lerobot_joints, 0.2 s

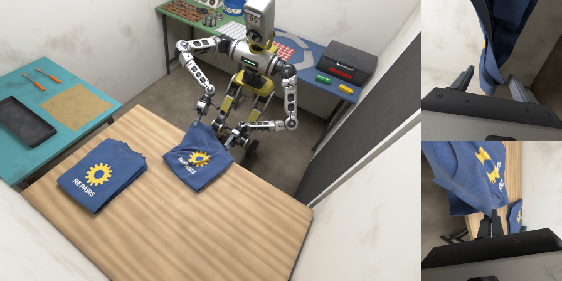R joints 99 27 -116 107 27 -60 9, 571 -56 881, 84 14 -53, 52 10 85, 5. L joints 33 35 -75 98 -55 -63 15, 543 138 779, 100 0 0, 0 0 -100, 75. Torso joints 315. Base. Camera 1250 403 1841, -53 -28 -80, -55 83 8
{"right_j1.pos": 99.3, "right_j2.pos": 26.8, "right_j3.pos": -115.8, "right_j4.pos": 107.0, "right_j5.pos": 27.0, "right_j6.pos": -60.2, "right_j7.pos": 9.5, "right_grip.pos": 4, "left_j1.pos": 33.2, "left_j2.pos": 35.2, "left_j3.pos": -75.0, "left_j4.pos": 98.0, "left_j5.pos": -54.8, "left_j6.pos": -62.7, "left_j7.pos": 14.6, "left_grip.pos": 68, "t1.pos": 314.9, "forward.pos": 0.0, "left.pos": 0.0, "turn_left.pos": 0.0}

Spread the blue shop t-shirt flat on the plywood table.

{"right_j1.pos": 99.3, "right_j2.pos": 26.9, "right_j3.pos": -115.8, "right_j4.pos": 107.0, "right_j5.pos": 27.0, "right_j6.pos": -60.3, "right_j7.pos": 9.5, "right_grip.pos": 6, "left_j1.pos": 35.2, "left_j2.pos": 34.6, "left_j3.pos": -75.7, "left_j4.pos": 96.6, "left_j5.pos": -53.4, "left_j6.pos": -62.3, "left_j7.pos": 14.8, "left_grip.pos": 64, "t1.pos": 314.9, "forward.pos": 0.1, "left.pos": 0.0, "turn_left.pos": 0.0}
